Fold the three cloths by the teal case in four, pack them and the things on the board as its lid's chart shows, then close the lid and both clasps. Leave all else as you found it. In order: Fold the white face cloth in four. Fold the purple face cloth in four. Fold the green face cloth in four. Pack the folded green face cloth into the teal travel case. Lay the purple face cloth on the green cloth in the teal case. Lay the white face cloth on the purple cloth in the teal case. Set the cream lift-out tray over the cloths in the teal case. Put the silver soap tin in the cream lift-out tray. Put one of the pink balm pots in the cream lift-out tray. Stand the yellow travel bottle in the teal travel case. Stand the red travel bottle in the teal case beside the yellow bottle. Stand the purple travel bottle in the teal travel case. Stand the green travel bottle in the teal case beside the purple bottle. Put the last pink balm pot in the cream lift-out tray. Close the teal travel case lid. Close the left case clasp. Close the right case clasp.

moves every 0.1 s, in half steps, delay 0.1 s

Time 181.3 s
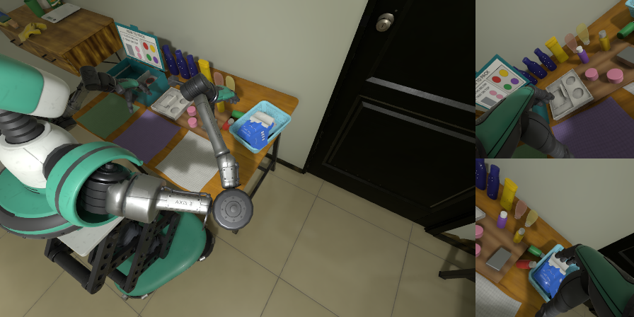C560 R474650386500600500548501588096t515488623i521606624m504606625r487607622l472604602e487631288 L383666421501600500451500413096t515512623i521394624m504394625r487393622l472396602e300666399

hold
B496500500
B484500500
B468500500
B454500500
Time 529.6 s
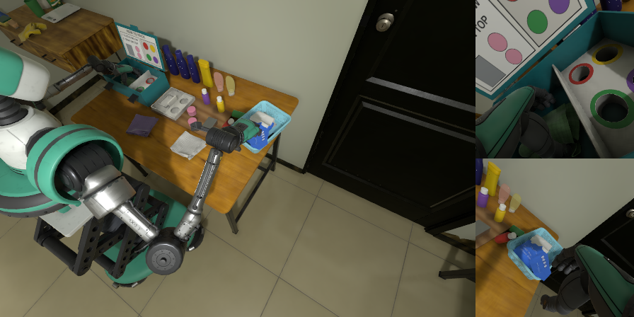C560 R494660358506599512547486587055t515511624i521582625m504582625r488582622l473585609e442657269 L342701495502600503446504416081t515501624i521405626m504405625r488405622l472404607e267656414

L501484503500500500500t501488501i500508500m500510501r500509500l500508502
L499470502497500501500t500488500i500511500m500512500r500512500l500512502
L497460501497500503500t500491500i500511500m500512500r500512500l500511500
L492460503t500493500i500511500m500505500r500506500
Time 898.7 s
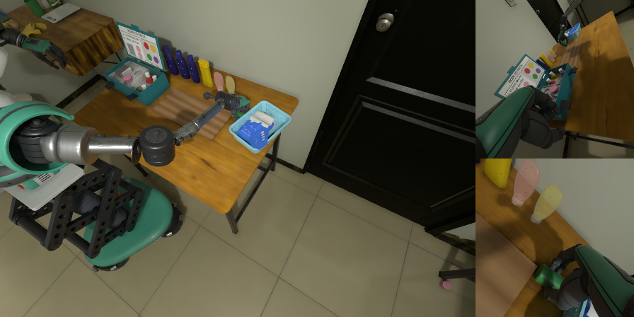C560 R487702426504600498542500591027t515527624i524568625m506568625r490540559l479539553e432632337 L277654475518598500402518498021t515471625i521435625m504435626r487434622l472432609e198594411

Rt502519494i499490497m500492497r500501498
Rt501517495i499491498
Rr500501499l500501499
Rt502518495r499501499
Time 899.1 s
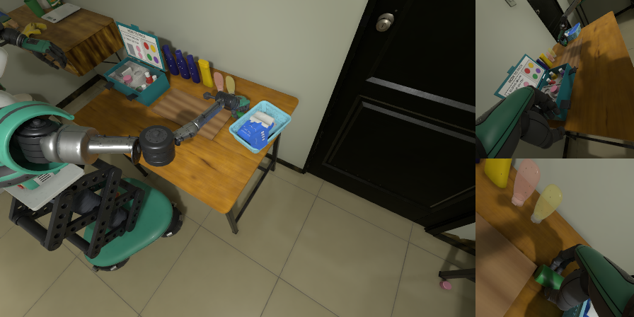C560 R487702426504600498542500591028t515526624i524568625m507569625r490542557l478541551e432632337 L277654475518598500402518498021t515471625i521435625m504435626r487434622l472432609e198594411

hold
Rt502520494i498490497m499491497r500501499l500501500
Lt500505501i501493502m500496501r500501499
Lt500518502i501481503m500485502r501513491l502507498
Lt500531500i502467500m501473502r502523474l505520487
Lt500534498i502468497m502469500r502523456l507528469
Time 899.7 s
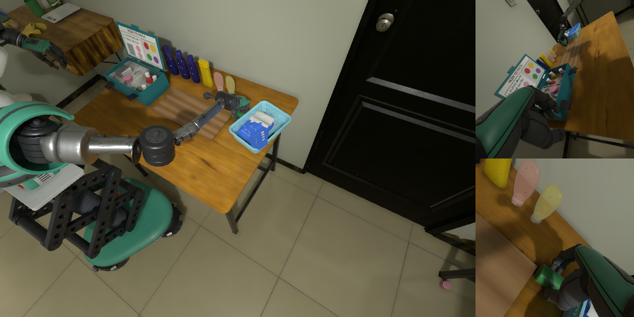C560 R487702426504600498542500591028t515526624i523568625m506569625r490543556l478542551e432632337 L277654475518598500402518498034t515477626i522426628m504430627r488438619l473433609e198594411

Lt500524496m502473497r502511457l505520456
Lt500512497m501484497l502509468
Lr500499490l500500483
Lm500498500r500500497
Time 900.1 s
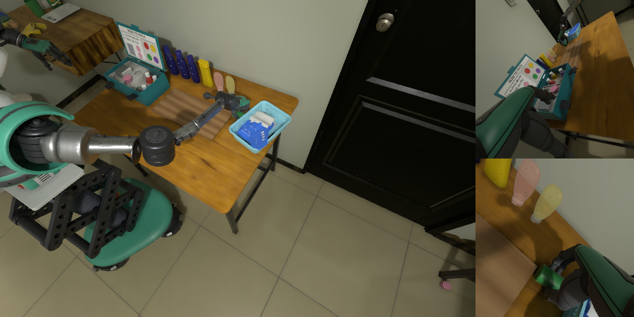C560 R487702426504600498542500591028t515526624i523568625m506569625r490543556l478542551e432632337 L277654475518598500402518498096t515511623i523395625m506396625r490460570l479462566e198594411

Rt502522493i499489497m499490497 Lr500500498l500499497
R498492499t502523493i499488497
R496482500
R495474502
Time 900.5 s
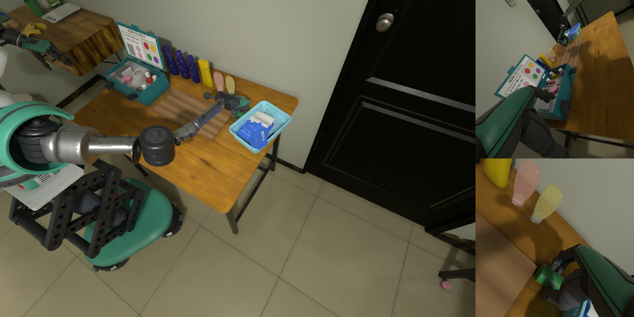C560 R487702426504600498542500591027t515526624i523568625m506569625r490543556l478542551e432631336 L277654475518598500402518498096t515512623i524395624m506393625r490460566l479461560e198594411

R490472502500498500500
R485472505499496497500
R480474507497494497500
R473476508497494497500
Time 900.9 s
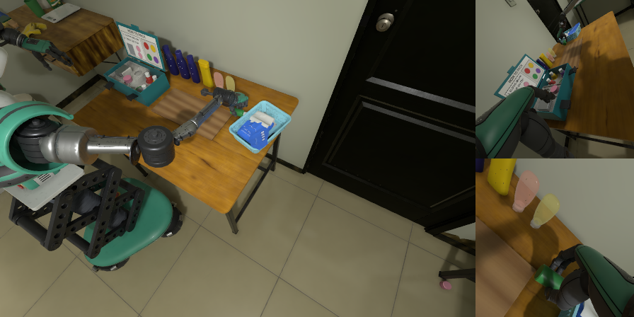C560 R485696427504600498540500592027t515526624i524569625m506569625r490543556l478542551e433629334 L277654475518598500402518498096t515512623i524395624m506393625r490460566l479461560e198594411

R470478509498494495500
R465482511500494496500t502521493
R460488511499494497500
R466492509499496497500
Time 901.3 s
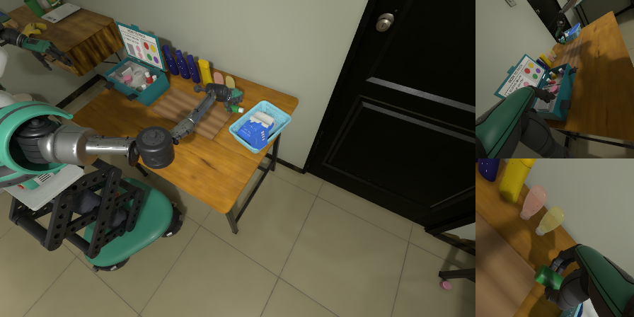C560 R479692429508600497536500593027t515526624i524568625m506569625r490543556l478542551e433628332 L277654475518598500402518498096t515512623i524395624m506393625r490460566l479461560e198594411

R475494507499496497500
R486498503
hold
R500500500
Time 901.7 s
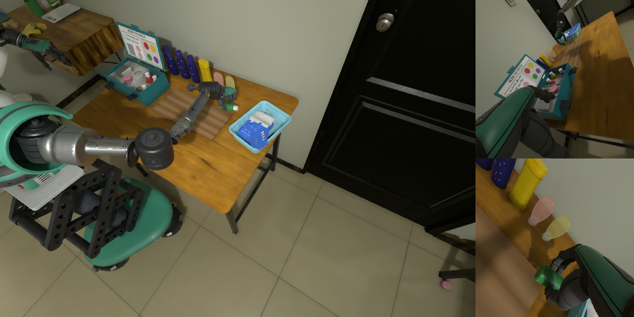C560 R474691431510599497534500594027t515526624i524568625m506569625r490543556l478542551e433627331 L277654475518598500402518498096t515512623i524395624m506393625r490460566l479461560e198594411

hold
hold
hold
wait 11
R493494501500496496500 L510496496t500494502i500502501m500502500
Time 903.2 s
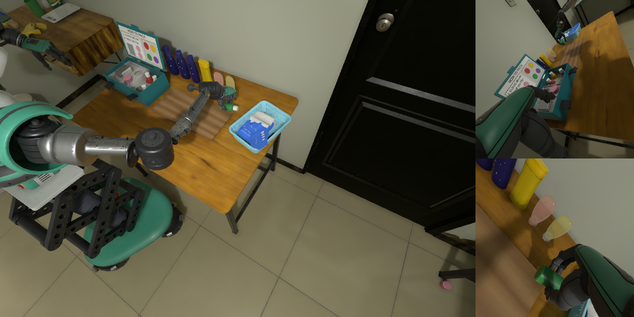C560 R474691431509599497534500594027t515526624i524568625m506569625r490543556l478542551e433627331 L277654475518598500402518498096t515512623i524395624m506393625r490460566l479461560e198594411

R486490503499490491500 L523492492t500487502i500507501m500507500
R477484503499484487500 L538488488501500503500t500484501i500511501m500512500
R471480501499478482500 L547486485i500512500m500512500
R469480502500476480500 L554484486499502502500t500491500i500510500m500512500
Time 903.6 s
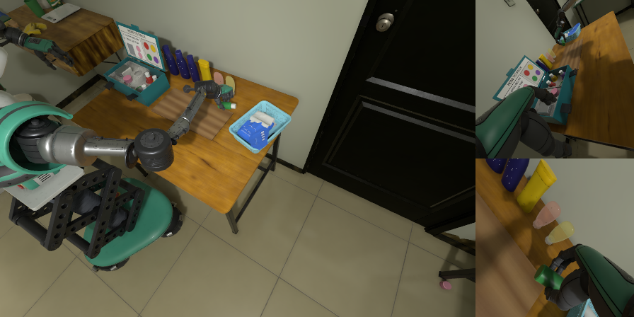C560 R470689431517599497525498597027t515526624i524568625m506569625r490543556l478542551e433627330 L283652473516599501401516498079t515498625i523405626m506403625r490460566l479461560e199594412

R468480504500476480500 L554484486499502502500t500489500i500510500m500512500
R468482504498476480500 L555486484499500502500t500485500i500511500m500512500
R465482505498476480500t501521494 L555486484501500503500i500510500m500512500
R465482505500476480500 L556486485501502503500t500497500i500511500m500512500
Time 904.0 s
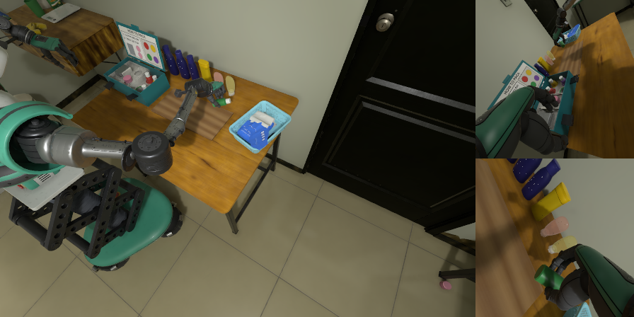C560 R464685432532595501508496600027t515526624i524568625m506569625r490543556l478542551e433625326 L294649470515599500401515499051t515484625i523418626m506418625r490460566l479461560e200598417

R466482503500476480500 L556488485499502502500t500498500i500505500m500505500
R466486503500476480500 L554490486499500502500t500498500i500505500m500504500
R465486505500478480500 L553490488t500497499i500502499m500502499e543626553
R465486505500478480500i499490498m500491497e501490492 L553490488501498503500t501489498i500507499m500507498r500500498l500500498
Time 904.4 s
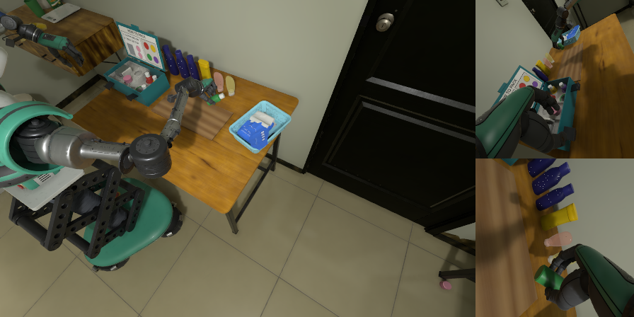C560 R458681433544589508490497599027t514526624i524568625m506569625r490543556l478542551e433624323 L305647467513599500401513500039t515480625i523426626m506426625r490460566l479461560e204615427

R465488505500476480500 L555492489t500499500i500502500m500501500r499500500l500500499
R466486503502476481500 L556490487501500503500t500494499i500504499m500503499r500500499l500500499
R464490502503476482500t502519495i499490497 L556492487499502502500t500504501i500497500m500497501r500500501l500500501
R464490502505476483500m500491497 L556494487499502502500
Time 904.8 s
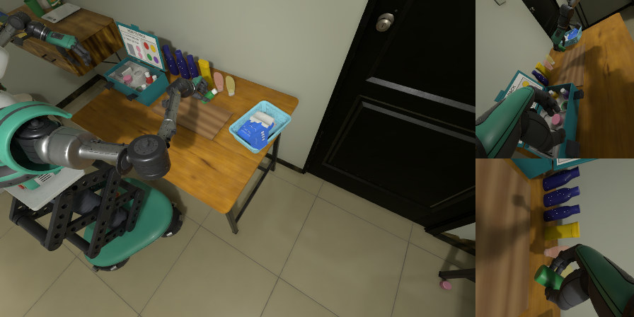C560 R451678434555582516473499596027t514526624i524568626m506569625r490543556l478542551e433623321 L317645465511599500401511499029t515474624i523431625m506430624r490460565l478461559e215632437

R462492503509474484500t501518495i499491497m500492497 L556496487501500503500r500500501
R462492501511474485500 L555496489501500503500t500502500
R462492501511476483500t502518495 L555494489
R462492503511476483500t502519495i499491498m500491497 L556494491
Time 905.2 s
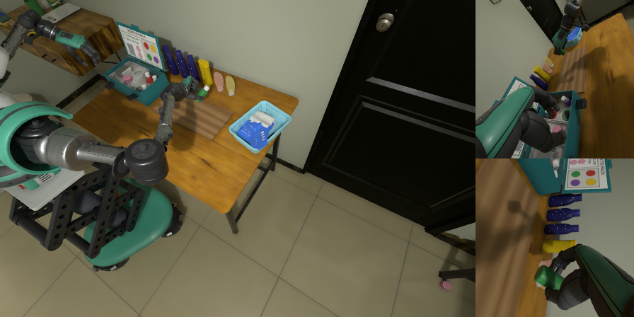C560 R443676436560572534454497589028t514526624i524568625m506569625r490543556l478542551e432622317 L330644462508600500400508500036t515478624i523428625m506428625r490460566l478461560e230638446

R462490503511476485500t502521494i499490498 L556494491501500503500
R462492503511474485500 L556496491
R462494503511474485500 L557496489
R462494503511474485500 L556496491499500502500
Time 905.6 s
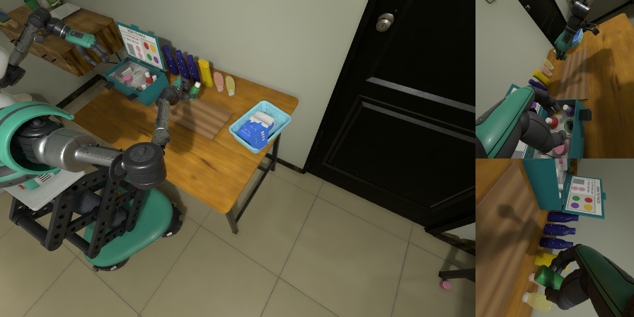C560 R435674437560562550438496578027t514526624i524568625m507569625r490543556l478542551e432622314 L341643460507600500400507500036t515478624i523427625m506428625r490460566l478461560e243640450

R462494503511476485500t502519494 L556496491
R463496506511476485500 L556498491502502501500
R463498506511476485500t503518495i499491497 L554498490502502501500
R463496506513474486500 L554496490499500502500
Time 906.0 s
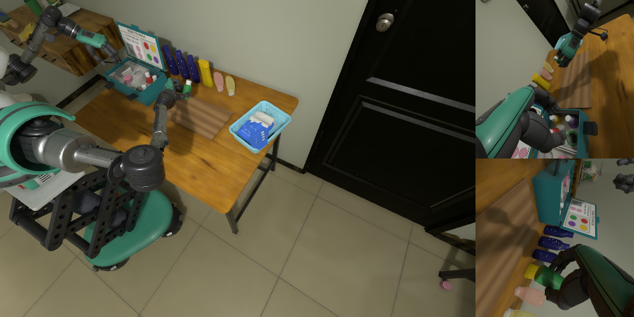C560 R428673439557553563426498568027t514526624i524568625m507569625r490543556l478542551e432622313 L352643458505600500400505501036t515478624i523427625m506428625r490460566l478461560e252640453

R464498504513474486500 L555498489499500502500
R465498505515476489500t502520494i498490498m499491497 L555500489
R465500507518476493500t502522493i498489497m499490496 L555498489502500501500
R465502507518474494500 L555500489
